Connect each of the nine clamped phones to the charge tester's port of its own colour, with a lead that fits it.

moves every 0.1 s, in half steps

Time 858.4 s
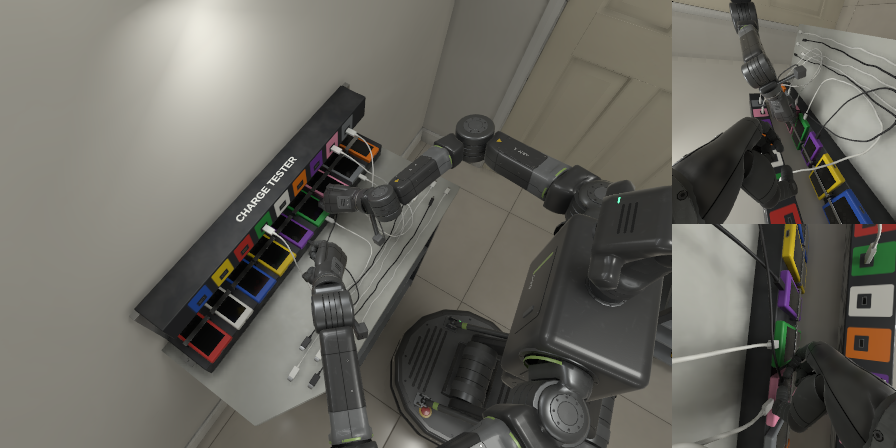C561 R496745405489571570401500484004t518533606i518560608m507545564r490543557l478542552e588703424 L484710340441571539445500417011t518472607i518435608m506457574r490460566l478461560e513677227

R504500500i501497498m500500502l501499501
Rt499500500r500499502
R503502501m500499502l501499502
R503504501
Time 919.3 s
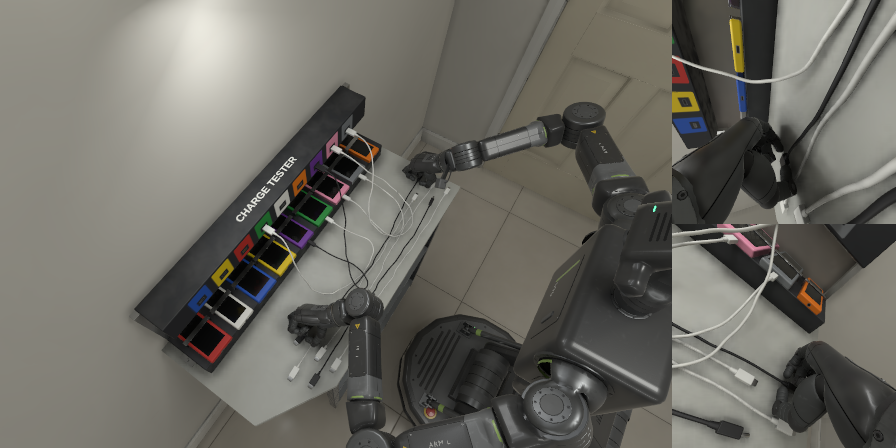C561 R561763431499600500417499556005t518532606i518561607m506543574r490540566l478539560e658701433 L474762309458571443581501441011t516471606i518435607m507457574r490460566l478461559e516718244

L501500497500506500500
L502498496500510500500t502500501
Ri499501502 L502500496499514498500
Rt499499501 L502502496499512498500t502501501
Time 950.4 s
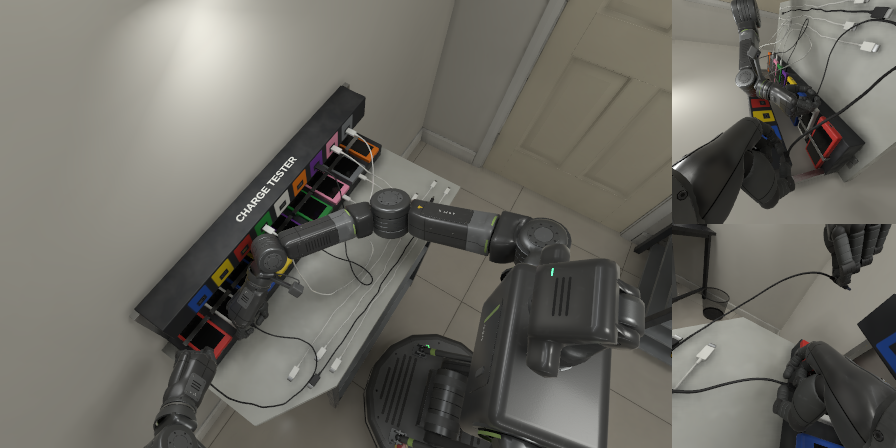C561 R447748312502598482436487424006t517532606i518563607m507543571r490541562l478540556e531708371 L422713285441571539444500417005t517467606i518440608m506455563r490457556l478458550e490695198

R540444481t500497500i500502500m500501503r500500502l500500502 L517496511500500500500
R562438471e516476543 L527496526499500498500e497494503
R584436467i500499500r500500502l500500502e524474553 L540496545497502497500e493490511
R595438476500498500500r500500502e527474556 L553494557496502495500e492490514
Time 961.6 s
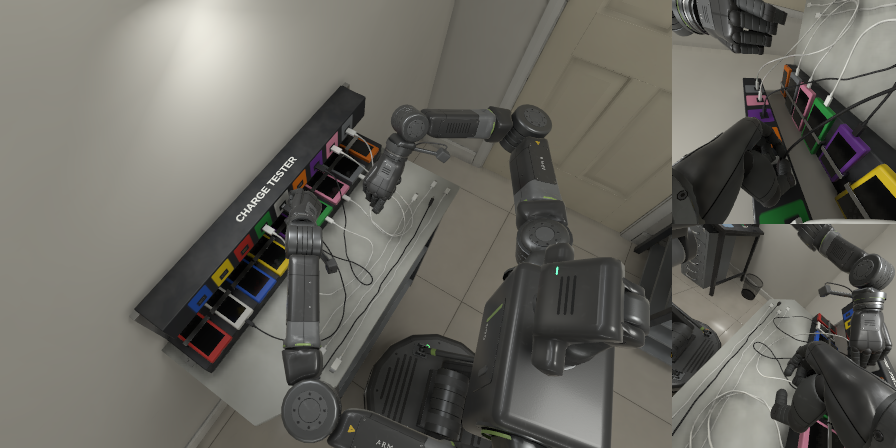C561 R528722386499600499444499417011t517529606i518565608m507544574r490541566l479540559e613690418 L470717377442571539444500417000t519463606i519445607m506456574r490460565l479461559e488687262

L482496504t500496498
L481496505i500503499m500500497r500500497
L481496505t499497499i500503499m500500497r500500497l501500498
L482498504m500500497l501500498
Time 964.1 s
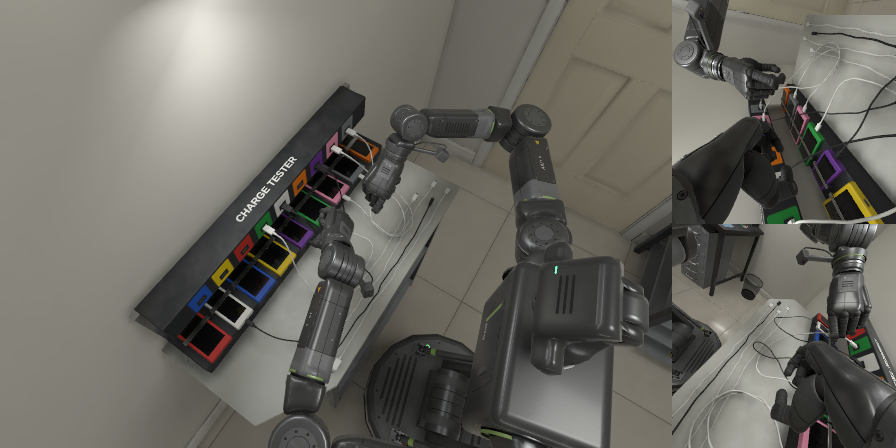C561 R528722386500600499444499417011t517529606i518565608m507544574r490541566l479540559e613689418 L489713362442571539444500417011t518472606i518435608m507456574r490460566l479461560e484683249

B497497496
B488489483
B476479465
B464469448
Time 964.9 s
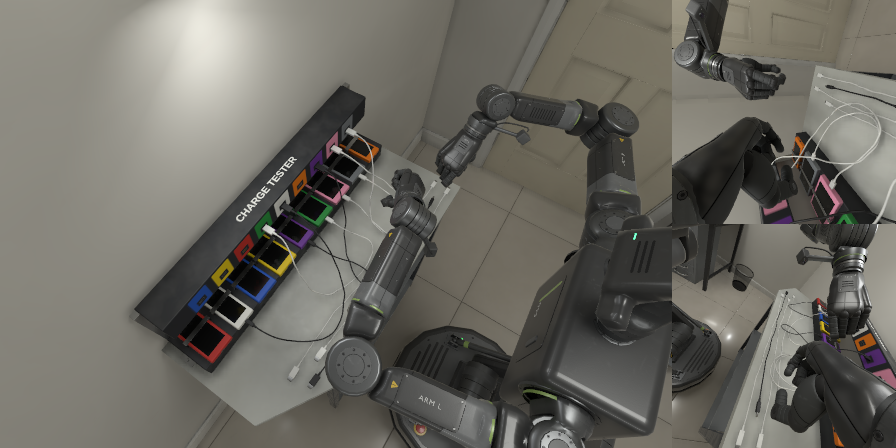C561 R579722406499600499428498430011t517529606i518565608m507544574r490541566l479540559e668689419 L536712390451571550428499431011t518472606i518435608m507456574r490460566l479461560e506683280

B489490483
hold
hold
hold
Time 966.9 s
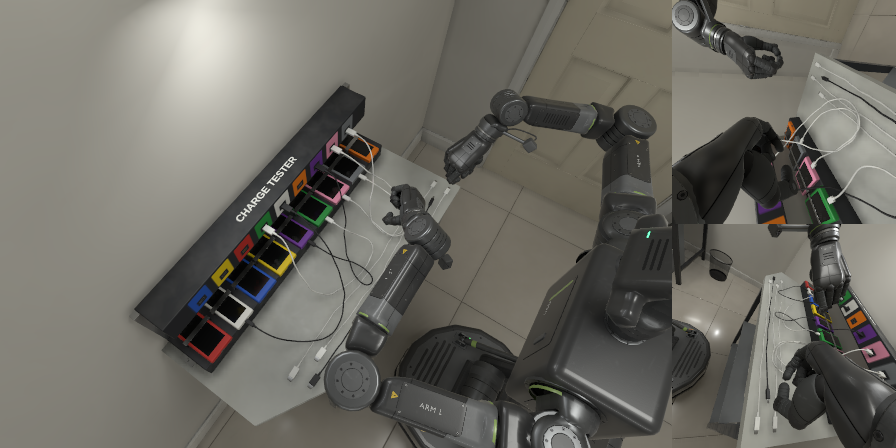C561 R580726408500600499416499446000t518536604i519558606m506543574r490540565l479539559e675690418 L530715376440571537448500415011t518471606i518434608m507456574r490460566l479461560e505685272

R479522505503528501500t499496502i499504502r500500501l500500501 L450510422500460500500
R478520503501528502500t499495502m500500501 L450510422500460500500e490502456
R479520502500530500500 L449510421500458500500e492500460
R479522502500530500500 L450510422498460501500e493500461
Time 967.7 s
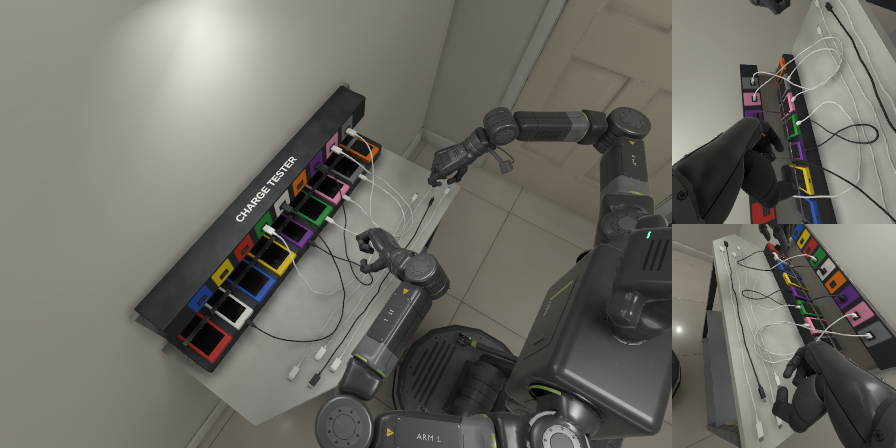C561 R572736410499600500402499481005t517532606i518562608m506543574r490540566l478539560e673692418 L510720346429571501498500400011t518471606i518434608m507456574r490460566l479461560e501688255

R481520503500528500500 L449510424500460500500e498504458
R481522503502530499500 L448512422498460501500
R478522503502530499500 L448510422500460500500
R478522503502528499500 L448510422500458500500
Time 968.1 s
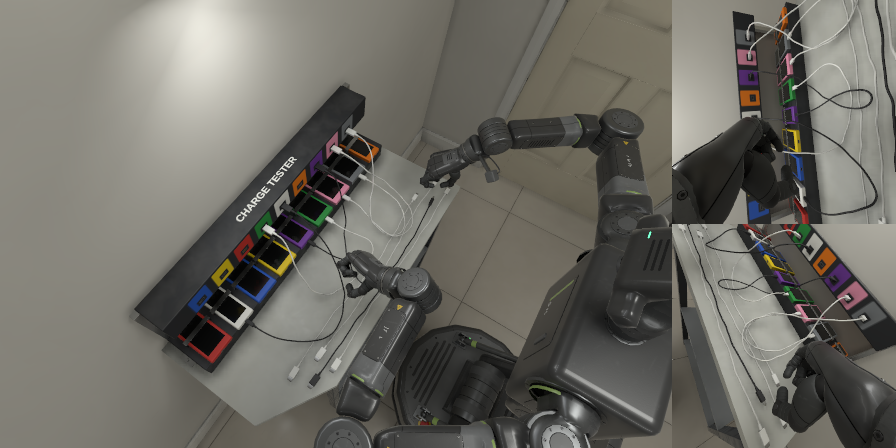C561 R568740411500600500400500500005t517532606i518562608m506543574r490540566l478539560e670694419 L500722331432571483524500403011t518471606i518434608m507456574r490460566l479461560e501689247

R478520503500528500500 L446508423500458500500
R481522503501528502500 L446510423498458501500
R481522503501530502500 L446514423498460501500e504502459
R481524503500530500500 L446520423500460500500e505502458
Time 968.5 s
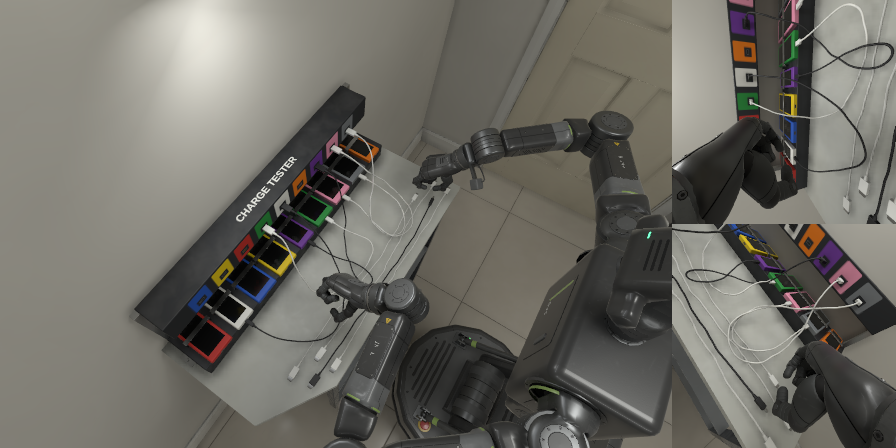C561 R564745412500600500402500519005t517532606i518562608m506543574r490540566l478539560e666697420 L490724316439571465549500413011t518471606i518434608m507456574r490460566l479461560e502690239

R478522503500528500500 L445526421500460500500
R478522503502528499500 L445540421500460500500
R481522503502528499500 L446554423498460501500
R481520503502528499500 L451568427498462501500
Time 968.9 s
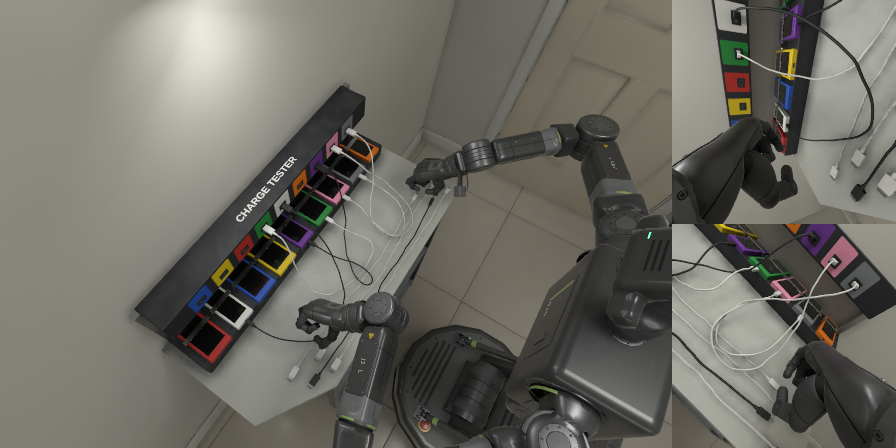C561 R560749413500600500407500537005t517532606i518562608m506543574r490540566l478539560e660701420 L480732301450571451570500429011t518471606i518434608m507456574r490460566l479461560e504693231

R482520502500526500500 L455576434500466500500
R485516503501522502500 L462580444501472502500
R489514502501518502500 L471572457501478502500e507522488
R491508501500512500500 L480554470501484502500
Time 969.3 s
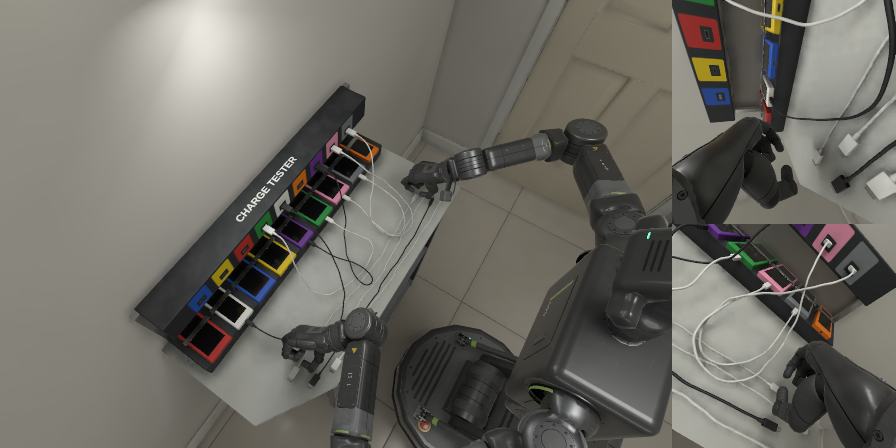C561 R557753413500600500414500550005t517532606i518562608m506543574r490540566l478539560e656704420 L473746290460571441583500444011t518471606i518434608m507456574r490460566l479461560e505699227

R496506501500508500500 L488534482500490500500
hold
L499504496
hold
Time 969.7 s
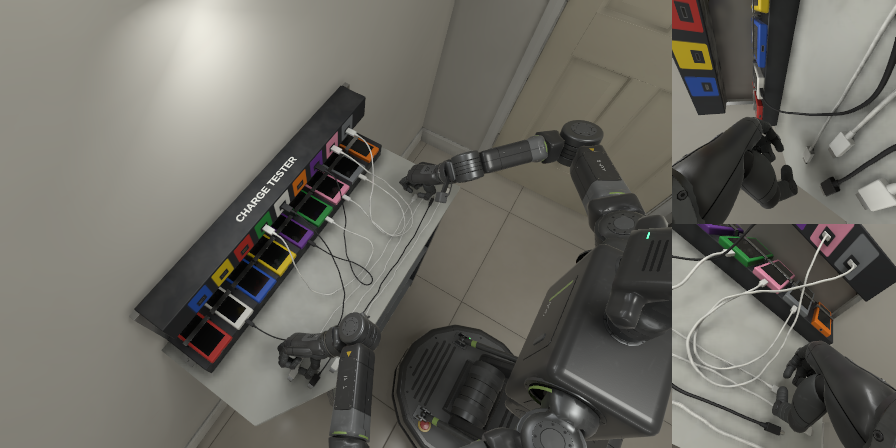C561 R556754414500600500415500553005t517532606i518562608m506543574r490540566l478539560e654705420 L471751288463571440585500448011t518471606i518434608m507456574r490460566l479461560e506700226

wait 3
L503498501
hold
R503498501
hold
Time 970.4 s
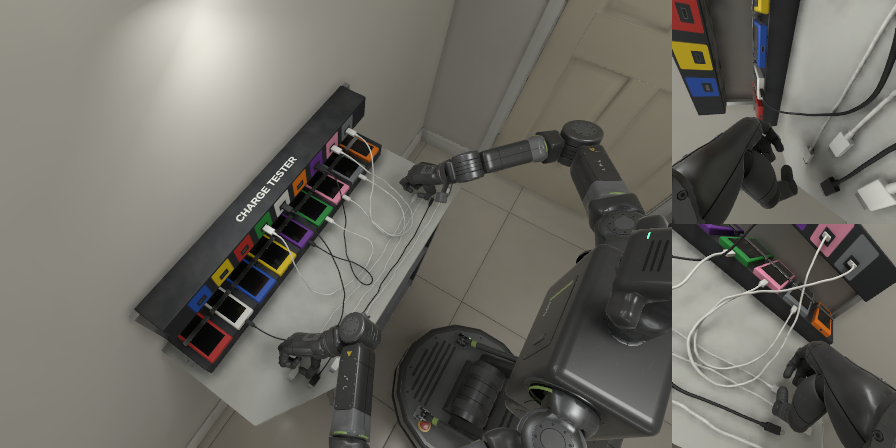C561 R556754414500600500415500553005t517532606i518562608m506543574r490540566l478539560e655705420 L471751288463571440585500448011t518471606i518434608m507456574r490460566l479461560e506700226

hold
hold
R498506497500502500500 L500510500
R496518493500504500500 L498524501
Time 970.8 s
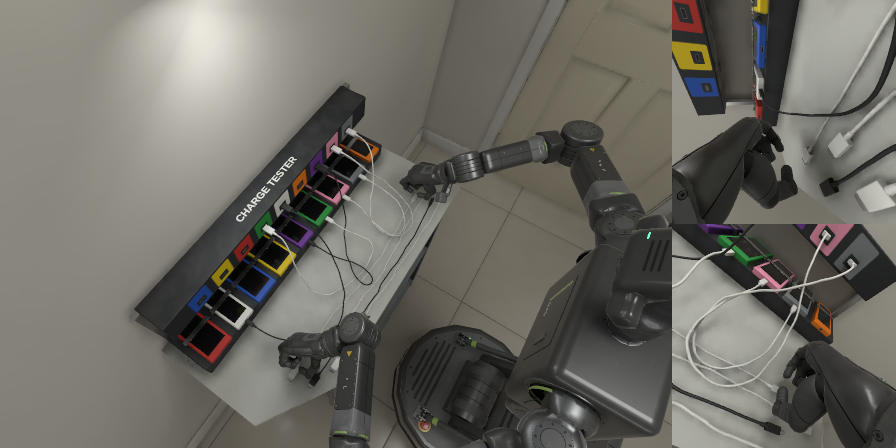C561 R556755414500600500416500554005t517532606i518562608m506543574r490540566l478539560e655705420 L471752288463571440585500448011t518471606i518434608m507456574r490460566l479461560e506700227

R494528492501506497500 L498538501500502500500
R494530492e486510500 L497540502
R497526495500504500500 L498532501
R498520497 L500522500
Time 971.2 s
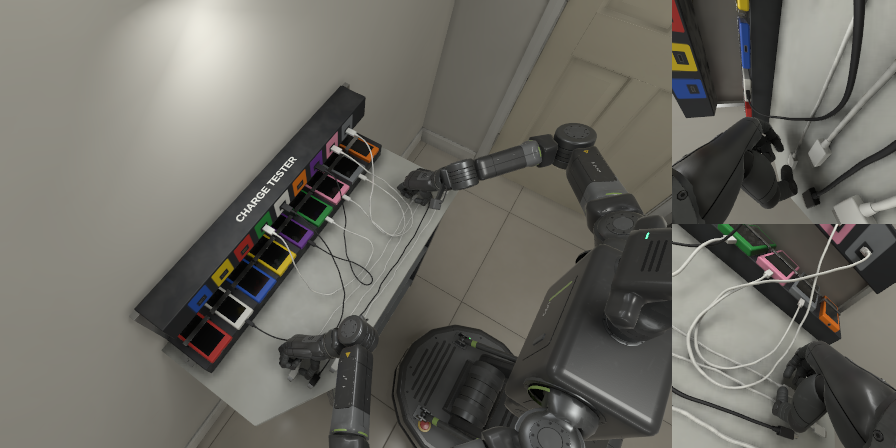C561 R555761413500600500417500556005t517532606i518562608m506543574r490540566l478539560e652707420 L471759288463571440585500447011t518471606i518434608m507456574r490460566l479461560e506704228

R500514500 L502514499
R498510501500502500500 L502512499
R495504503500504500500 L502510499
R493502504500506500500 L502508499
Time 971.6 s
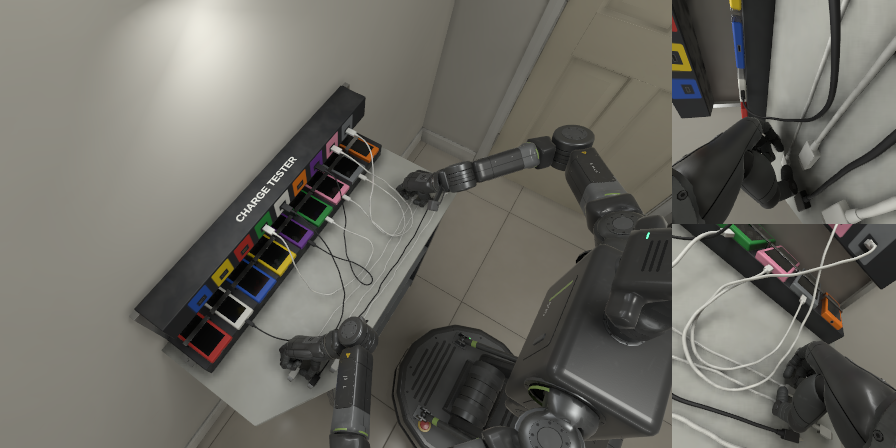C561 R555763413500600500418500557005t517532606i518562608m506543574r490540566l478539560e651708420 L471761288462571440585500447011t518471606i518434608m507456574r490460566l479461560e506705228

R494500502 L502506499
R496502501500504500500 L502506499
R497506499
R500510500 L502508499
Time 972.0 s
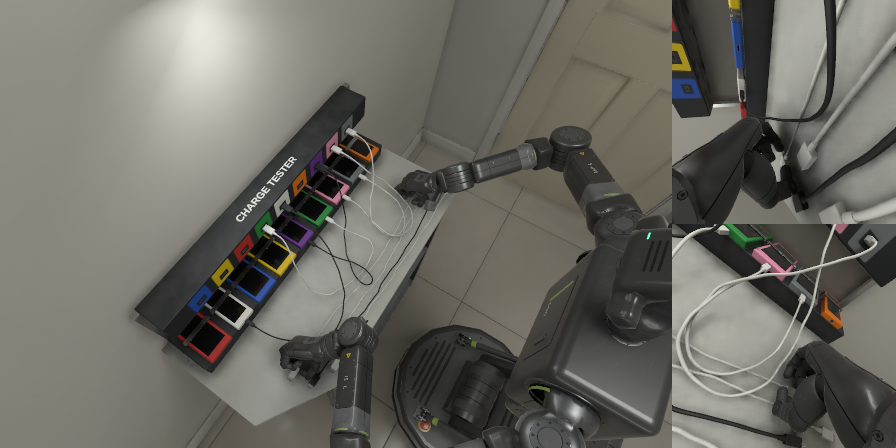C561 R553763414500600500420500560005t517532606i518561607m506543574r490540566l478539560e650709420 L471762288462571440585500447011t517471606i518434607m507456574r490460566l479461560e506706228

Li500501501
Lt501501501
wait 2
L502504496
L501502494t502501501
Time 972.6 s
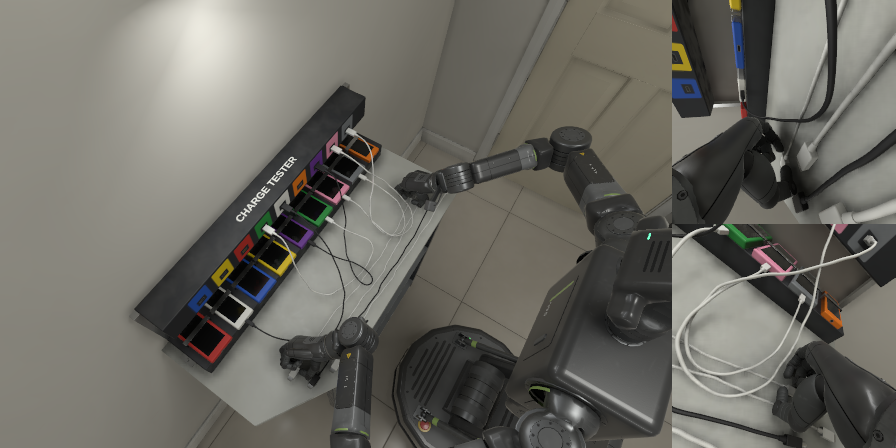C561 R553764414500600500420500560005t517532606i518561607m506543574r490540566l478539560e650710420 L471762288462571441585501447011t517471606i517434608m507456574r490460566l479461560e506706228

Ri500501502
Rt501500501 L499506496
hold
hold
Ri499501502 L499500496i500499500
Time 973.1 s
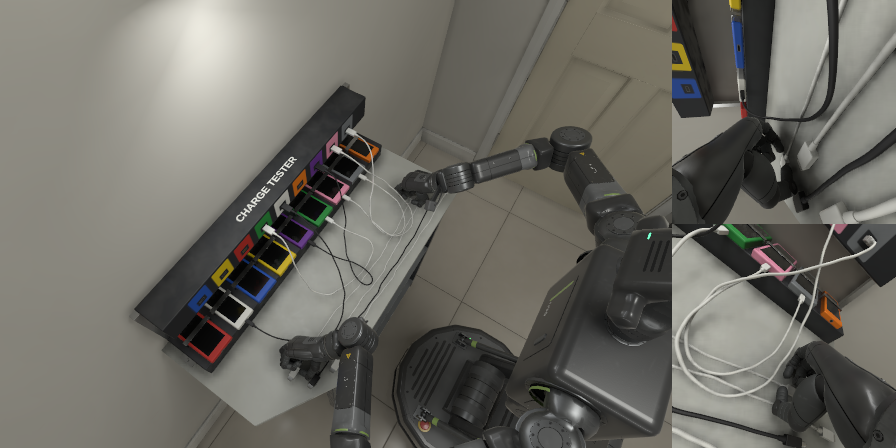C561 R553763414500600500420500560005t518533606i518561607m506543574r490540566l478539560e650709420 L471762288462571440585501447011t517472606i518435608m507456574r490460566l479461560e506706228

L499496496
Ri499502502
L502500499
L502504499
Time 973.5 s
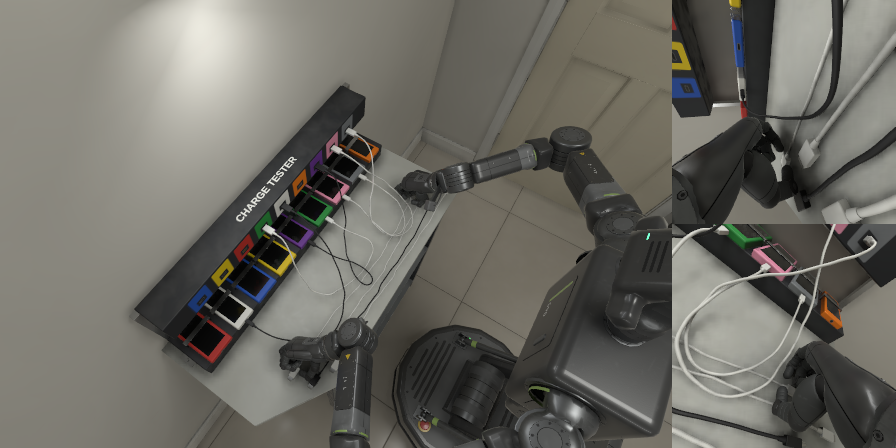C561 R553763414500600500420500560004t518533607i518561607m506543574r490540566l478539560e650709420 L471762288462571440585500447012t518472607i518434608m507456574r490460566l479461560e506705228

Rt500499500 L502508499
L502508499
Ri499503502
hold
Li500501500
hold
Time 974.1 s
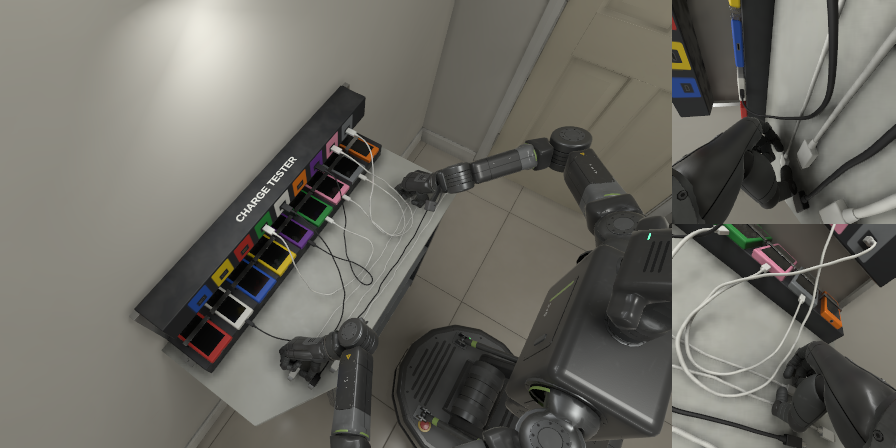C561 R553763414500600500420500560005t518532606i518561608m506543574r490540566l478539560e650709420 L471762288462571440585500447012t517472606i517434608m507456574r490460566l479461560e506706228

Rt499505500i500496501 Lt501496500i501505500
R502504499t500505500 Lt501495500
Ri501495500
Ri500495500 Li501505500
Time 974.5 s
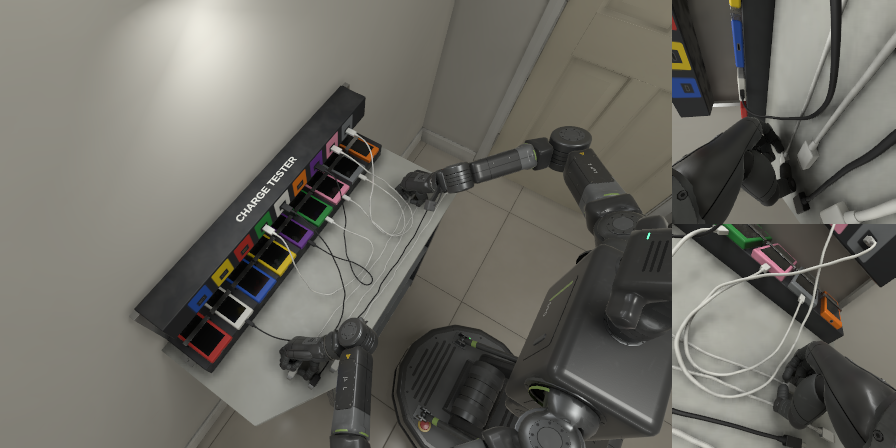C561 R553763414500600500420500560000t518536606i519558608m506543574r490540566l478539560e650709420 L470762288462571440585501447006t517468606i518437608m507456574r490460566l479461560e506706228

Rt500501500i501495500
R502502499t500501500 L503504498t500499500i500505500
Rt500502500i501496501 L503502498t500501499i500502499
R502500499t500499499i500499500 L502498496t501496498i501505498m500500498r500499498l500500498
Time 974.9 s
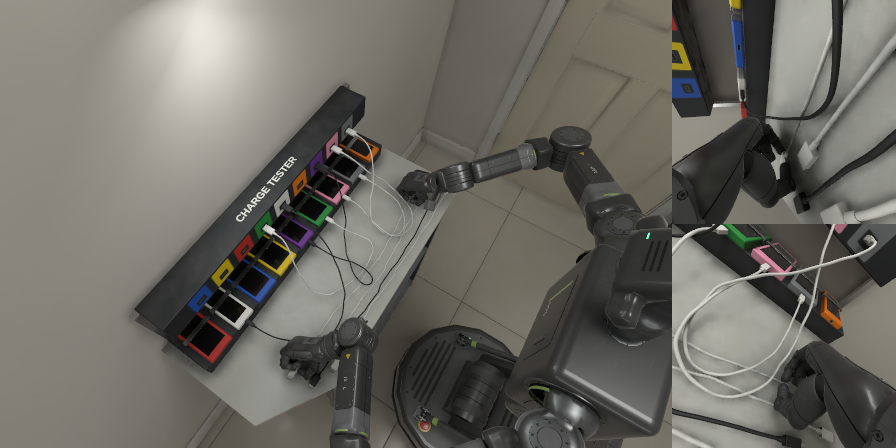C561 R553763414500600500420500560000t518537607i519553608m506543574r490540566l478539560e650709420 L471762288462571440585500447005t517468606i518439608m507456574r490460566l479461560e506706228

R503496498t501505497i501495497m500500498r500500498l500500498 L501492497t502492496i502508495m500500497r500500497l501500497
R503492498t501510494i501491494m500500497r500500497l501500497 L501484497t501491496i501509496m500500497e497486499
R502486499t501511494i502490494m500500497 L502476499t500493497i501507497m500500497r500500497l501499497
R502478499m500500497r500500497l501501497 L502472499t500496499i501505499m500500497r500500497
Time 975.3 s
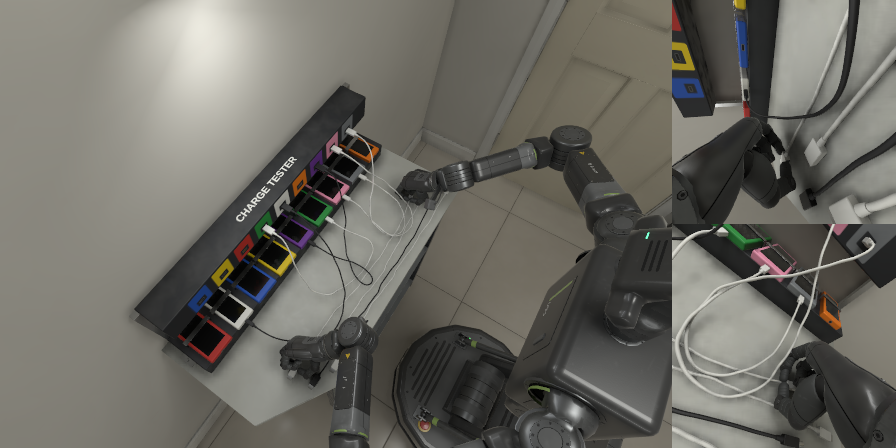C561 R553762414500600500420501560000t518539605i521553607m506543571r490540563l479539557e650709420 L471759288462571440585500447004t518467606i518440608m507456570r490460562l479460556e506704227

R502474499m500500497r500500497 L502472499m500500497l500500498
R502468499i502490494m500500497l501500498 L502472499i501505498m500500497r500500497l500500498
R501470497t502510495m500500497r500500497l500500498 L502476499t500496498m500500497l500500498
R501470497m500500497l500500498 L500480500
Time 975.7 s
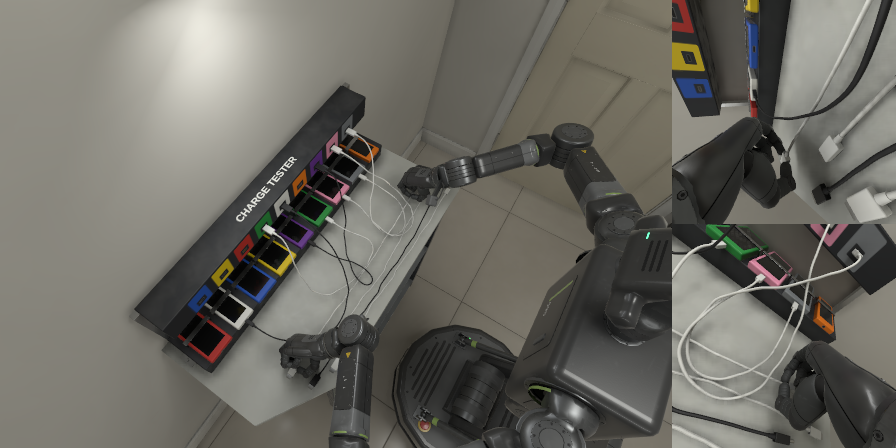C561 R553757414500600500420501560000t517539605i519553608m506544567r490540560l479540554e650707420 L471755288462571440585500447004t518467606i518440608m507456566r491460559l479460554e506702227

R502476499t501507497i501493496m500500497r500501497l500500498 L499486498m500500497r500499498l500499498
R502482499t501504498i501495497m500500497r500501497l500501498 L501490497
R502490499m500500497 L502492499
Rm500501498r500501498 Lm500499498r499499498l500499499
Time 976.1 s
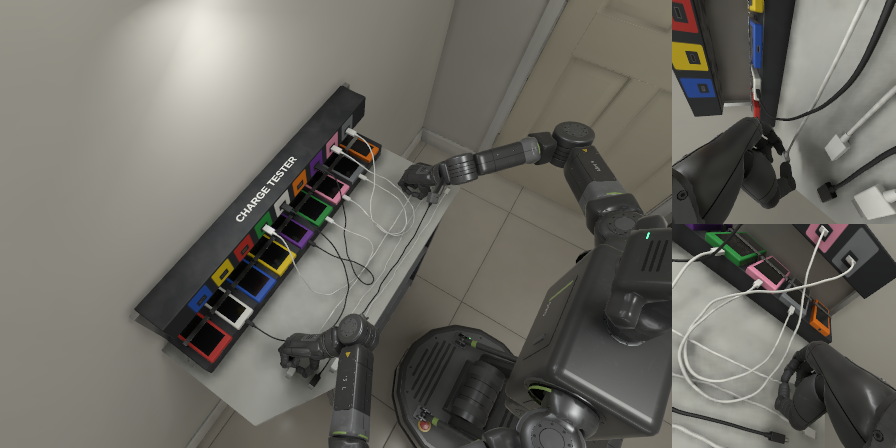C561 R553754414500600500420501560000t517538606i519553608m506544564r490541557l479541552e650706420 L471753288462571440585500447004t518467606i518440608m507456564r491459557l479459552e506701226

Rl500501499
hold
Rr499502499 Lr500498499
R503498498 L504498495
R517494489 L515496490
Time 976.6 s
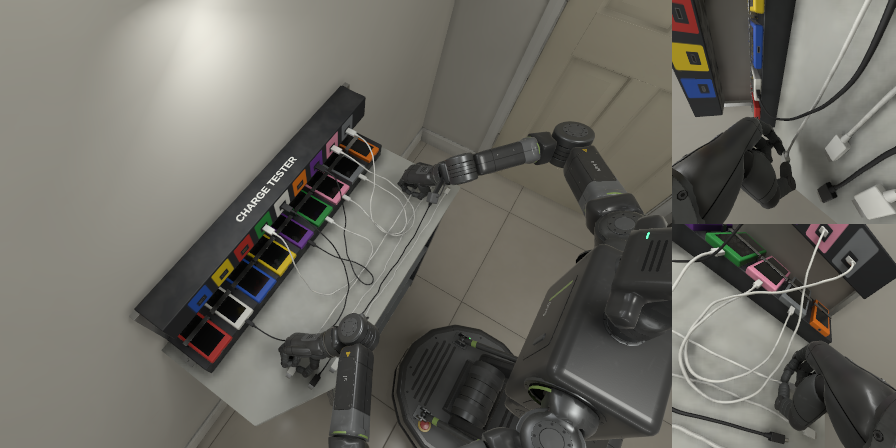C561 R554754413500600500420501560000t517538606i519553608m506544563r490543556l478542551e650706420 L471753288462571440585500447005t518467606i518440608m507455562r490457556l478458551e506701227

R533492478 L528492481
R555488460 L547488473
R571486448 L559484463
R582482440 L570476458e509490467
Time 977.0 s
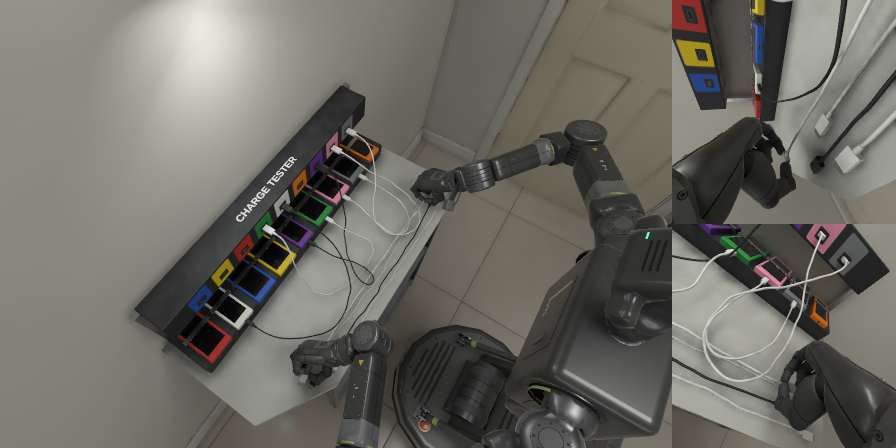C561 R564752406500600500420500560000t517538606i519553608m506544563r490543556l478542551e657705420 L480751283462571440585500447005t518467606i518440608m507455562r490457556l478458551e507701222

R586476438t501505498i501494497 L574468455e509486467
R574462445t501507497i501493496 L560456464t500495498i501506497
R556448458i501492495 L543448474t500494497i501507496
R530444477t502509495i502491494 L520450487t500493497i501508496
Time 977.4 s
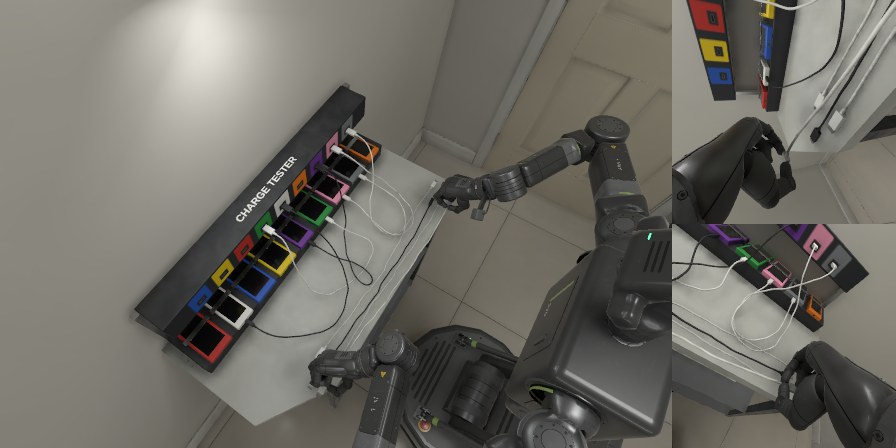C561 R577745396500600500420500560000t517538606i519553608m506544563r490543556l478542551e666700419 L490743276462571441584500447005t518467606i518440608m507455562r490457556l478458551e509698217

R513454491t502510495i502490494 L507460496t500491496i501509495
R502472499t502511494i503489493 L500478500t500495498i501505497
Rt501508496i502492495m500501499 Lt500496498
Rt501506497i501493496
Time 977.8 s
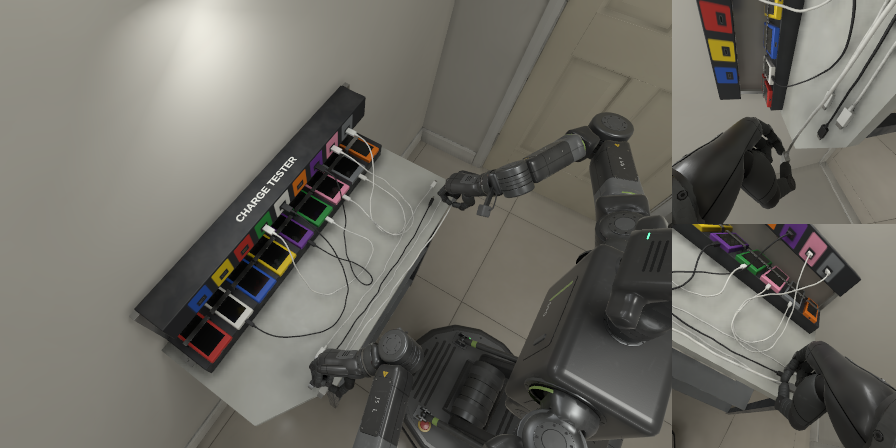C561 R578740396500600500420500560000t517538606i520552608m506545563r490543556l478542551e667697419 L490739276462571440585500447005t518467606i518440608m507455562r490457556l478458551e509696216

L500498500
hold
Rt501505498i501494497
Ri501494496
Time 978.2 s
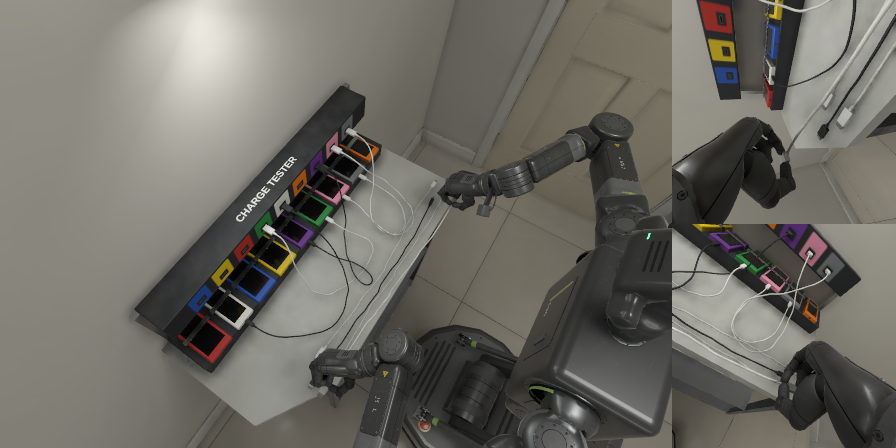C561 R578740396500600500420501560000t517538606i519553609m506545562r490543556l478542551e667697419 L490739276462571440585500447005t518467606i518440608m507455562r490457556l478458551e508696216

R498500501 L498500501
Rt501506497
hold
hold
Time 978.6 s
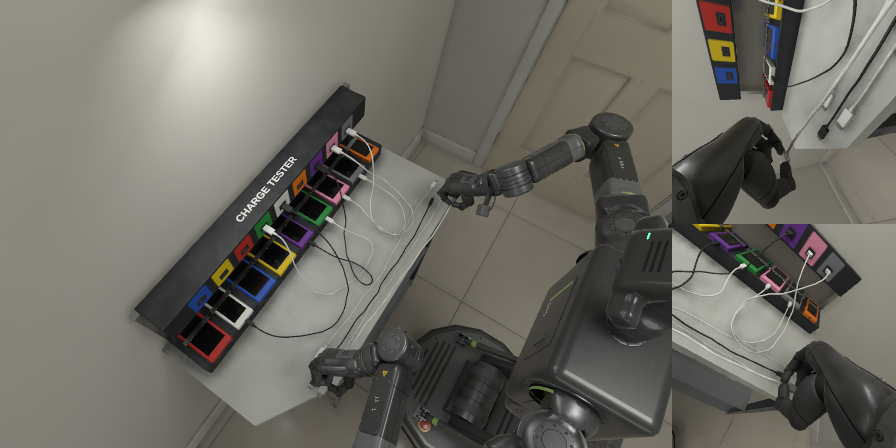C561 R577740396500600500420501560000t517538606i519553609m506545562r490543556l478542551e667698419 L490739276462571440585500447005t518467606i518440608m507455562r490457556l478458551e508697217

B500501501
B505507507
B513518518
B522531531
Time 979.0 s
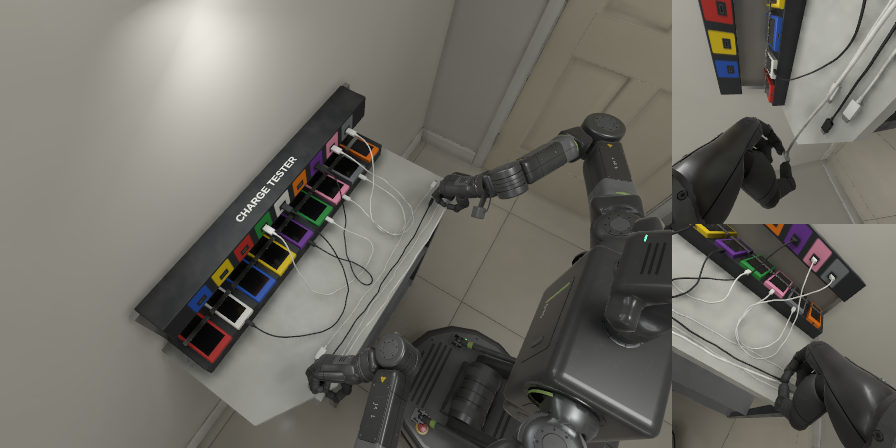C561 R571740393500600499418500557000t517538606i519553609m506545562r490543556l478542551e661697419 L487738271464570439586501449005t518467606i518440608m507455562r490457556l478458551e507697213

B528542542
B532549549
R495498496502500499500 B533551550
B532548547
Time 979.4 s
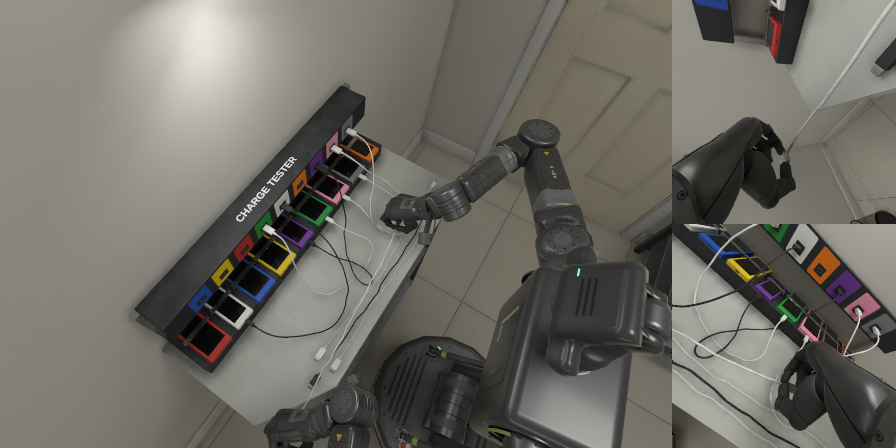C561 R538740377501600500412501547000t517538606i519553609m506545562r490543556l478542551e623698414 L470740246472571435592500460005t518467606i518440608m507455562r490457556l478458551e498697189

R505498502 B527540540
B520530531
B512518519
hold
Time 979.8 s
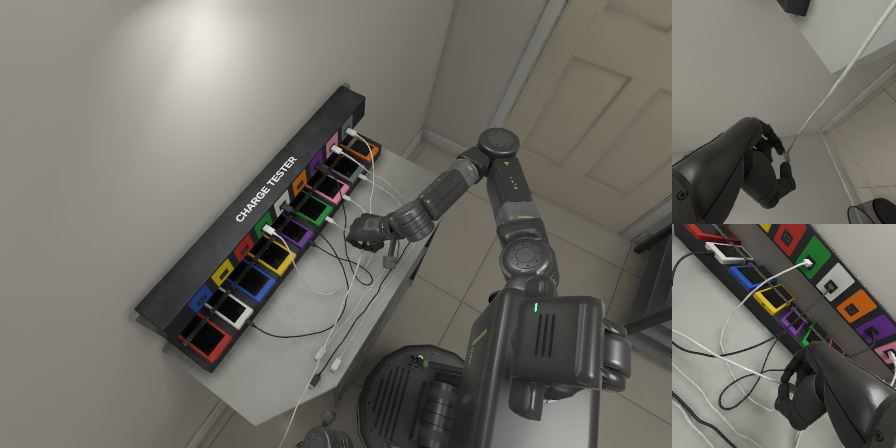C561 R514740363501600501408500538000t517538606i519553609m506545562r490543556l478542551e597697408 L459740225478571433595500469005t518467606i518440608m507455562r490457556l478458551e492697173

hold
hold
hold
L496502495500500500500
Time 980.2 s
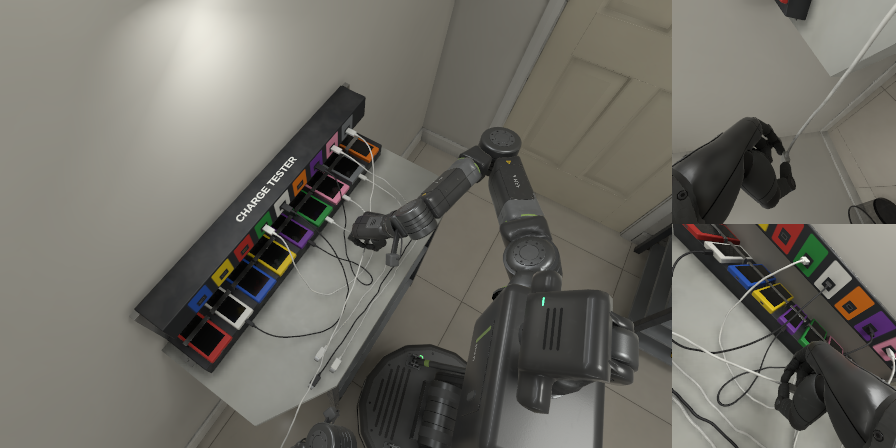C561 R516740364500600500408500538000t517538606i519553609m506545562r490543556l478542551e597698408 L461739227478571433595500469005t518467606i518440608m507455562r490457556l478458551e493697173

hold
L499500498
hold
hold
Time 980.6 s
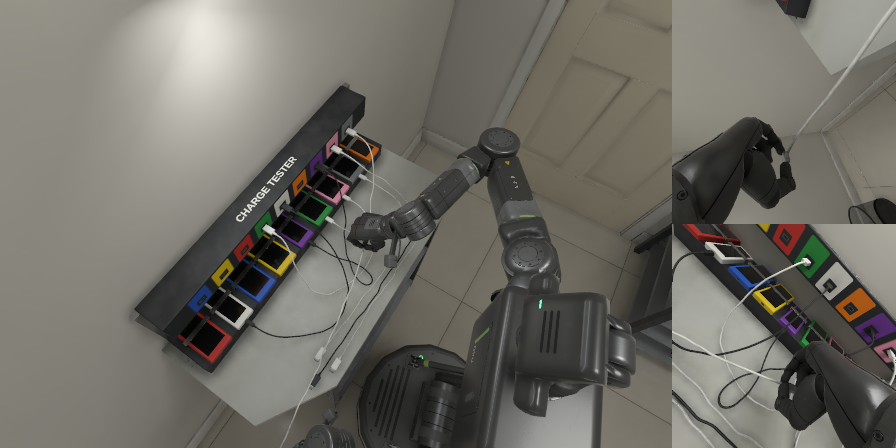C561 R516740363500600500408500538000t517538606i519553609m506545562r490543556l478542551e597698408 L460739226478571433595500469005t518467606i518440608m507455562r490457556l478458551e492697173

hold
hold
R493498488498496501500 L495494504500508500500
R485496471496490501500 L490490508500516500500
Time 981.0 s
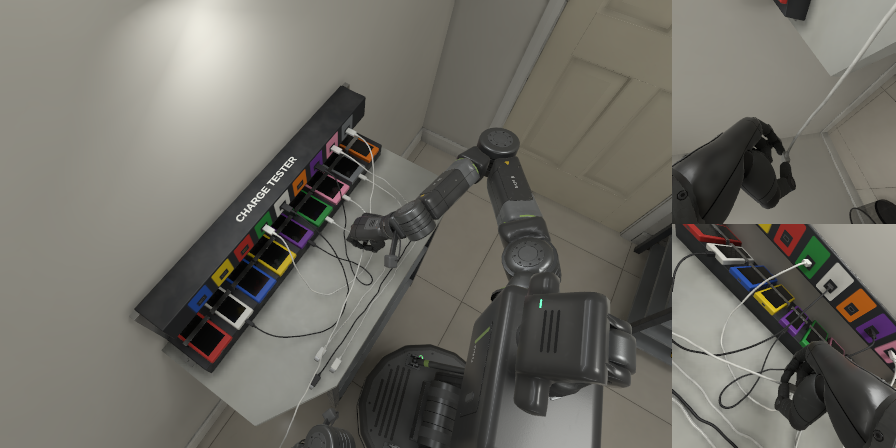C561 R515740362500600499407500537000t517538606i519553609m506545562r490543556l478542551e596698408 L460739227476571433594500466005t518467606i518440608m507455562r490457556l478458551e492696172

R475494454494484502500 L482484515500526500500
R466494440494478502500 L477482519500532500500
R459494428492474503500 L472480523500538500500
R454494419490470502500 L471478525500542500500
